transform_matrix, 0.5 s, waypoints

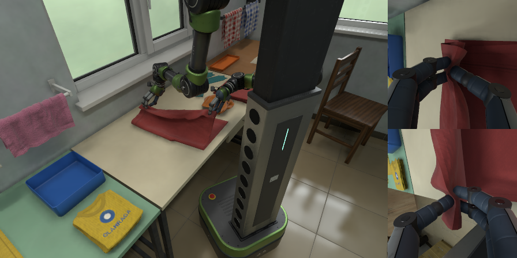R 208 129 291, -13 69 -71, 36 -64 -68, 0, tips 0 -5 141, 12 9 145, -12 10 145. L 506 391 241, -13 71 -70, 35 -62 -70, 0, tips 0 5 141, 12 -10 145, -12 -9 145. Base. Camera -665 616 979, 72 -32 -62, -43 -90 -3
right matrix: 0.923 0.361 -0.135 0.208 0.350 -0.638 0.686 0.129 0.162 -0.680 -0.715 0.291; gripper: 0.000; thumb: 0.000 -0.005 0.141; index: 0.012 0.009 0.145; middle: -0.012 0.010 0.145
left matrix: 0.927 0.354 -0.126 0.506 0.334 -0.623 0.707 0.391 0.171 -0.697 -0.696 0.241; gripper: 0.000; thumb: 0.000 0.005 0.141; index: 0.012 -0.010 0.145; middle: -0.012 -0.009 0.145
base: 0.000 0.000 0.000

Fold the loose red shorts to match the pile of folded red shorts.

right matrix: 0.923 0.361 -0.136 0.208 0.350 -0.636 0.688 0.129 0.162 -0.682 -0.713 0.291; thumb: 0.000 0.011 0.132; index: 0.012 -0.006 0.138; middle: -0.012 -0.006 0.138
left matrix: 0.927 0.353 -0.128 0.507 0.335 -0.622 0.708 0.391 0.171 -0.699 -0.694 0.241; thumb: 0.000 -0.011 0.132; index: 0.012 0.007 0.137; middle: -0.012 0.006 0.137
